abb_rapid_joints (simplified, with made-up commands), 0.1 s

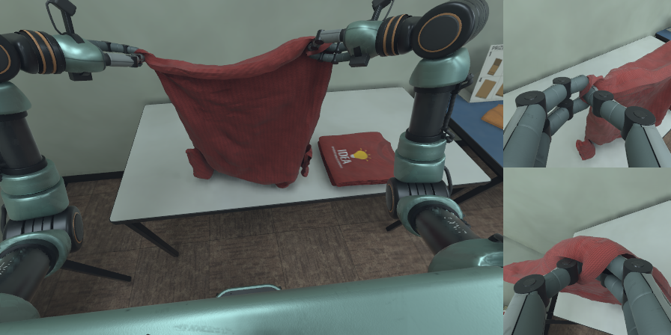R joints 42 27 118 56 -89 127, 608 -207 541, 75 52 -42, 21 -79 -58, 0, tips 0 -7 146, 12 2 147, -12 4 147. L joints 42 26 118 56 -89 87, 607 203 541, 74 -53 -42, -58 -82 0, 0, tips 0 3 146, 12 -7 147, -12 -4 146. Torso joints 768. Base. Head -6 54. Camera 127 -7 759, 58 -6 -81, -10 -100 0
T_ROB_R: MoveAbsJ [42.1,26.8,117.8,55.8,-89.4,127.4], v10, fine, tool0;
T_ROB_R: g_MoveTo 0.0;
T_ROB_R: Set_thumb [0.0,-7.0,145.7];
T_ROB_R: Set_index [11.5,2.4,147.1];
T_ROB_R: Set_middle [-11.5,4.0,146.9];
T_ROB_L: MoveAbsJ [41.9,26.5,118.0,56.0,-89.2,87.4], v10, fine, tool0;
T_ROB_L: g_MoveTo 0.0;
T_ROB_L: Set_thumb [0.0,3.2,145.6];
T_ROB_L: Set_index [11.5,-6.6,147.0];
T_ROB_L: Set_middle [-11.5,-3.7,145.8];
Set_torso [768.0];
Set_base [0.0,0.0,0.0];
Set_head [-5.7,54.4];

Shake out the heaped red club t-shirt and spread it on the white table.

T_ROB_R: Set_thumb [0.0,23.8,124.9];
T_ROB_R: Set_index [11.5,-23.3,131.9];
T_ROB_R: Set_middle [-11.5,-21.6,131.6];
T_ROB_L: Set_thumb [0.0,-27.8,123.8];
T_ROB_L: Set_index [11.5,19.1,132.3];
T_ROB_L: Set_middle [-11.5,19.1,132.4];
Set_base [-0.1,-0.1,0.0];
